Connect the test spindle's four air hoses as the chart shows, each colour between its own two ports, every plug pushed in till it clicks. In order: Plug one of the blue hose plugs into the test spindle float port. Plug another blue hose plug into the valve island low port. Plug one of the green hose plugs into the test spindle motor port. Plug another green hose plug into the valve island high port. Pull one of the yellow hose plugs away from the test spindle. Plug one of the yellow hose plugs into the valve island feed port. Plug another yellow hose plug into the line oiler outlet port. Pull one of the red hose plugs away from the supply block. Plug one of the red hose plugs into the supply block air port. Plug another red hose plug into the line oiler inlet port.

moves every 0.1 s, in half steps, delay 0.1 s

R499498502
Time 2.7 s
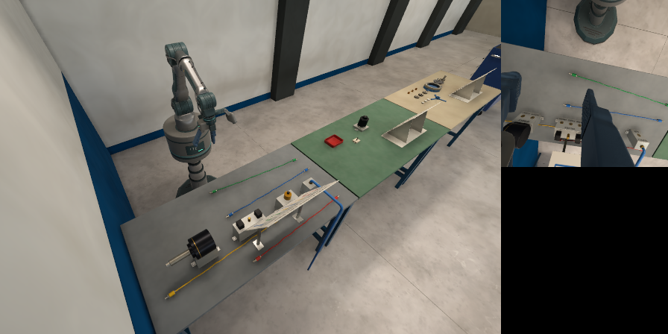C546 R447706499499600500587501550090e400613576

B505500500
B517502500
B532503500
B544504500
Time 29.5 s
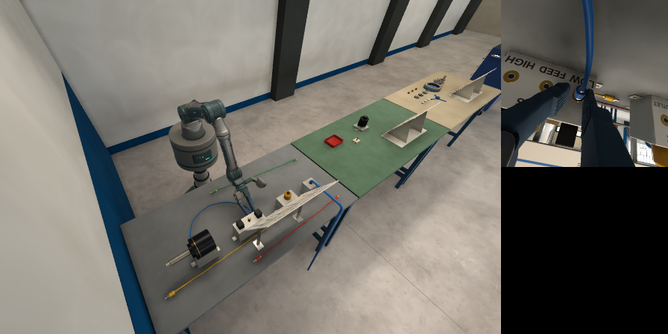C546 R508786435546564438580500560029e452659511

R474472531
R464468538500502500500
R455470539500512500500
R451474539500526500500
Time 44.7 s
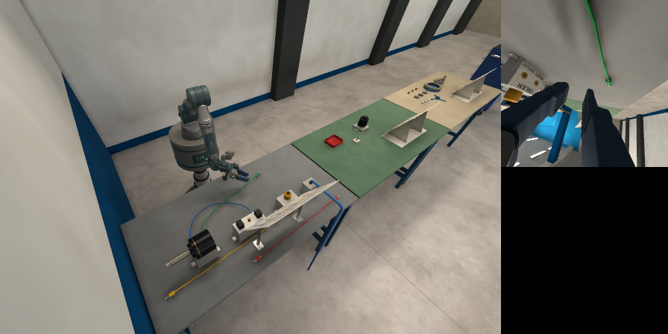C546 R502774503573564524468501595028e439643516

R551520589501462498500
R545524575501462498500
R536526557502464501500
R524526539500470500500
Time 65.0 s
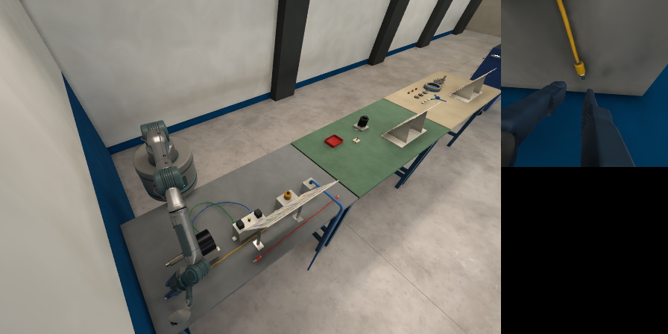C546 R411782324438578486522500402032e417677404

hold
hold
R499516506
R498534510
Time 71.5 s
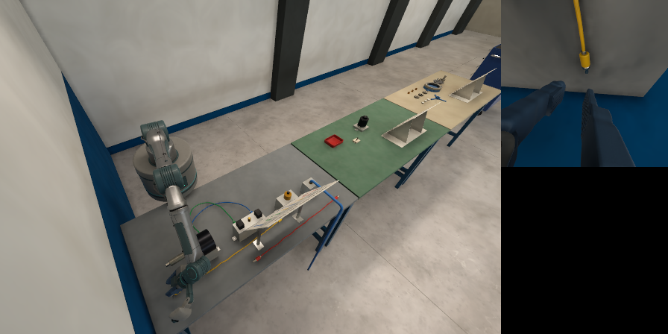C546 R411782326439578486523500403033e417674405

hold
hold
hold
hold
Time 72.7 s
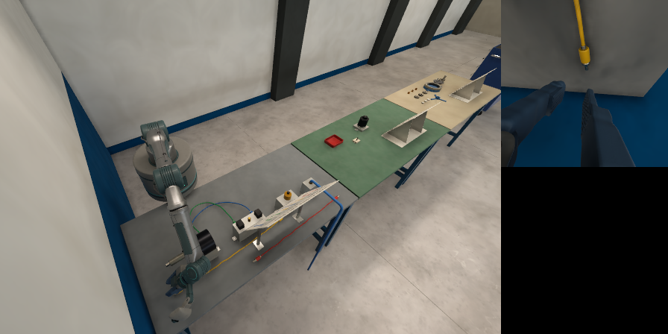C546 R411782326439578486523500403033e417674405

hold
hold
hold
hold
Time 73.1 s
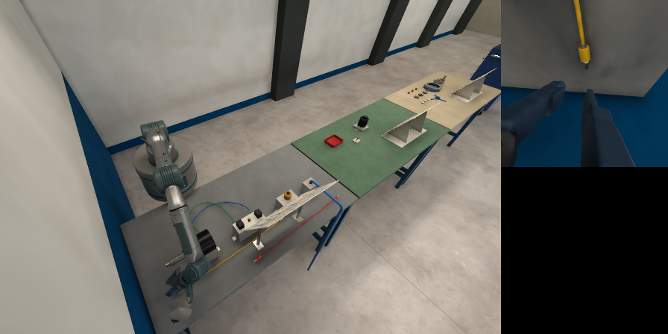C546 R411782326439578486523500403033e417674405

hold
hold
hold
hold
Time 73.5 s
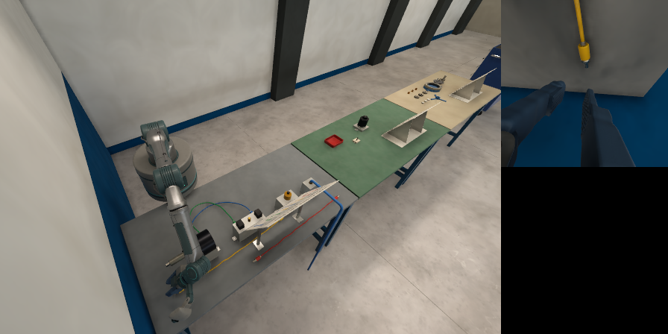C546 R411782326439578486523500403033e417674405

hold
hold
hold
hold
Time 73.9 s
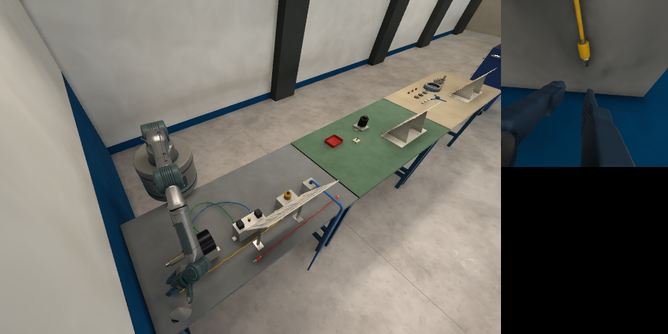C546 R411782326439578486523500403033e417674405

hold
hold
hold
hold
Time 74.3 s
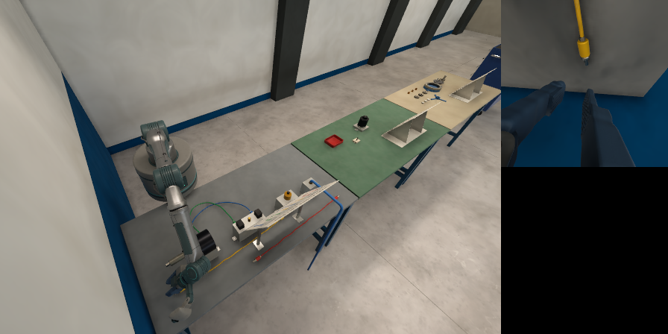C546 R411782326439578486523500403033e417674405

hold
hold
hold
hold
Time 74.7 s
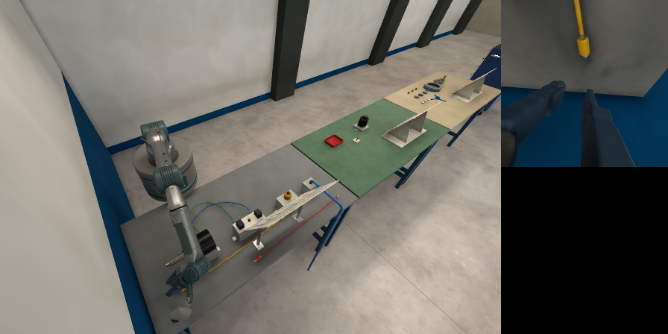C546 R411782326439578486523500403033e417674405

hold
hold
hold
hold
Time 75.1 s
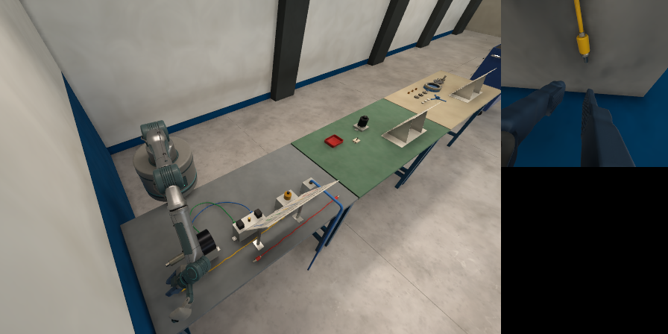C546 R411782326439578486523500403033e417674405

hold
hold
hold
hold
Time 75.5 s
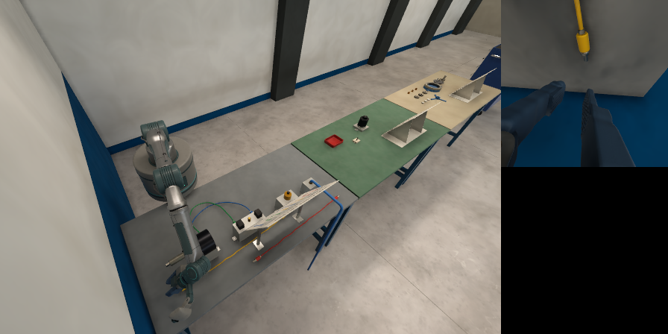C546 R411782326439578486523500403033e417674405

hold
hold
hold
hold
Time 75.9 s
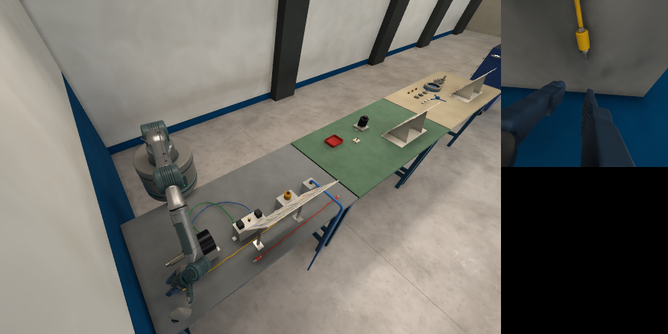C546 R411782326439578486523500403033e417674405

hold
hold
hold
hold
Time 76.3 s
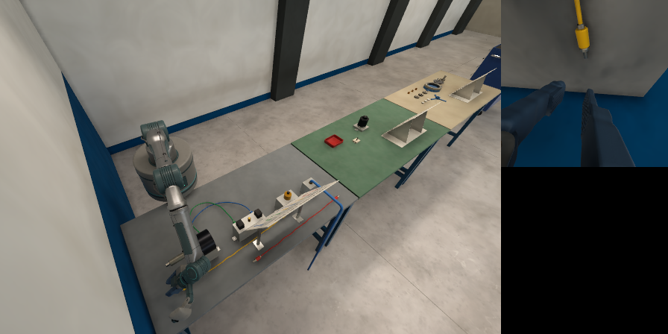C546 R411782326439578486523500403033e417674405

hold
hold
hold
hold
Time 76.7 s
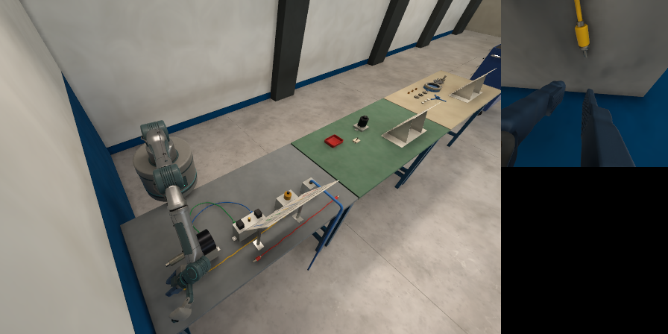C546 R411782326439578486523500403033e417674405

hold
hold
hold
hold
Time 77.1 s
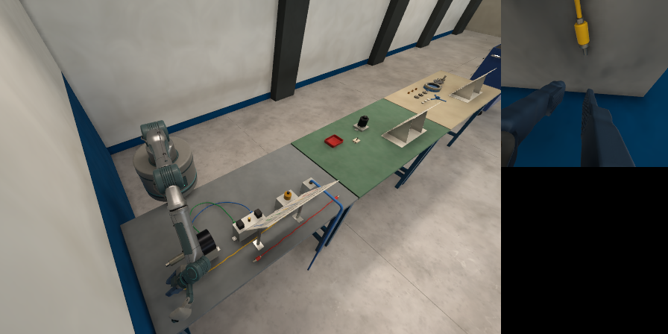C546 R411782326439578486523500403033e417674405

hold
hold
hold
hold
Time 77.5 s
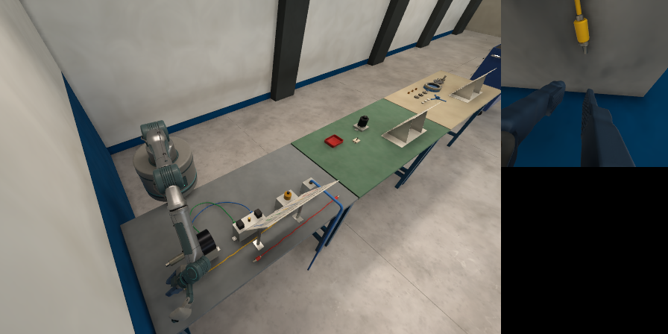C546 R411782326439578486523500403033e417674405

hold
hold
hold
hold
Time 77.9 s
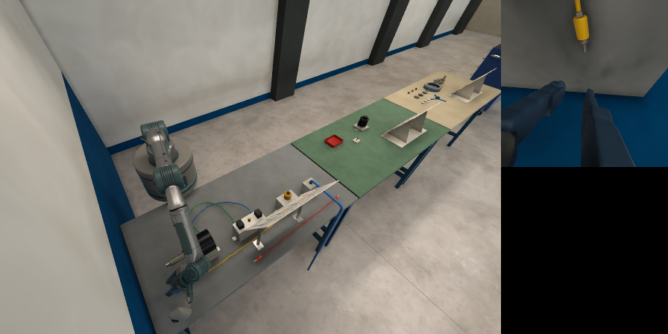C546 R411782326439578486523500403033e417674405

hold
hold
hold
hold
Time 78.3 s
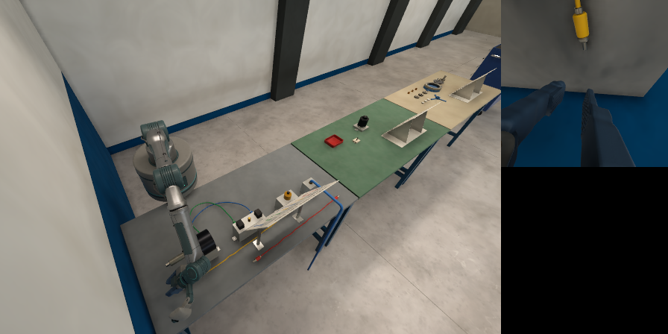C546 R411782326439578486523500403033e417674405

hold
hold
hold
hold
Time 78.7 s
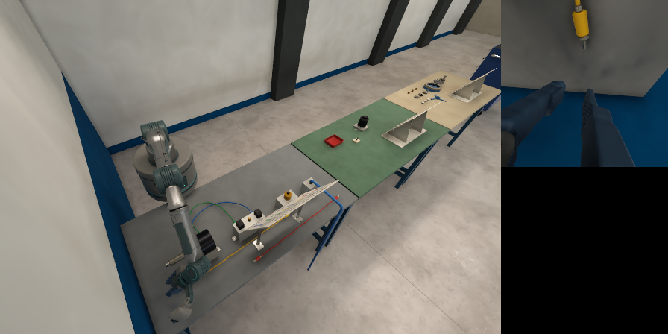C546 R411782326439578486523500403033e417674405

hold
hold
hold
hold
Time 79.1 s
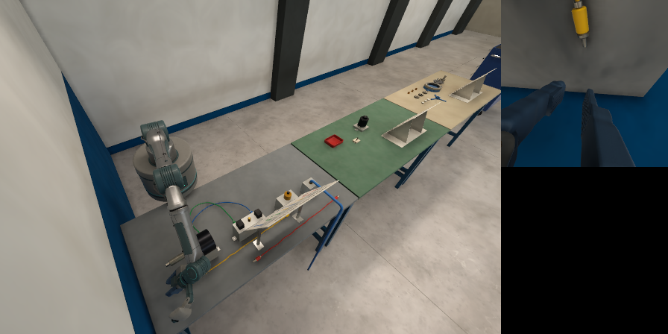C546 R411782326439578486523500403033e417674405

hold
hold
hold
R516500510501504494505
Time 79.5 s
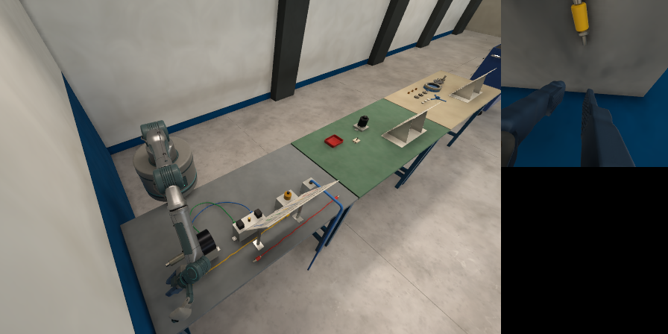C546 R411782326439578486523500403033e417674405

R537502518502506490500
R552502525502508490500
R558504528502508490500
R552504526502508488500
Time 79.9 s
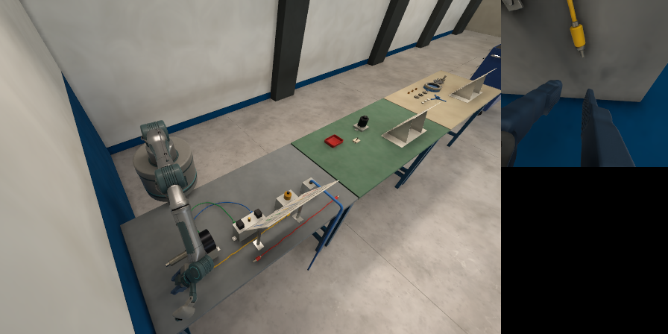C546 R419783329443582490518500402038e420675406

R541502521502508488500
R523500512
R507498505500502498500
R499498504
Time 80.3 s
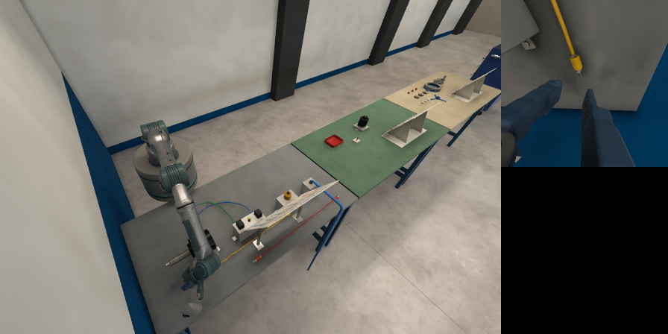C546 R427784333447585493514500401038e422676407

hold
hold
hold
hold
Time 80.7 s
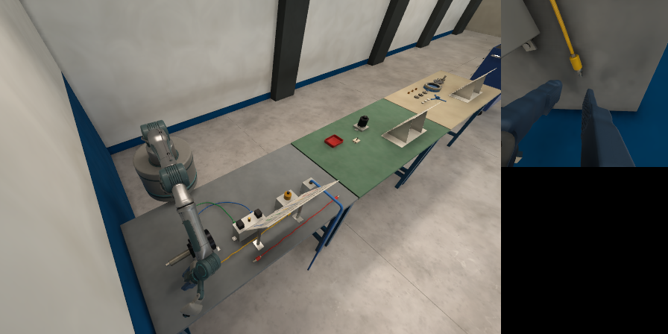C546 R427784333448585493513500401038e422676407

hold
hold
hold
hold
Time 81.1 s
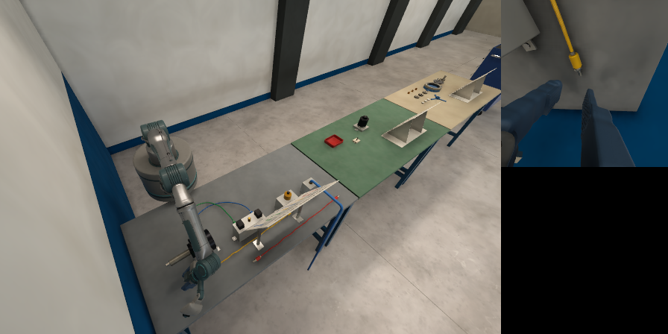C546 R427784333448585493513500401038e422676407

hold
hold
hold
hold
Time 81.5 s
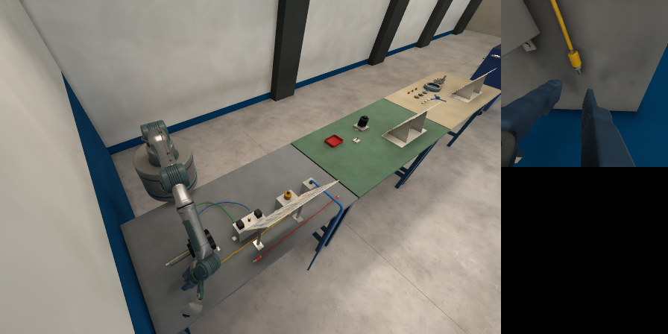C546 R427784333448585493513500401038e422676407

hold
hold
hold
hold
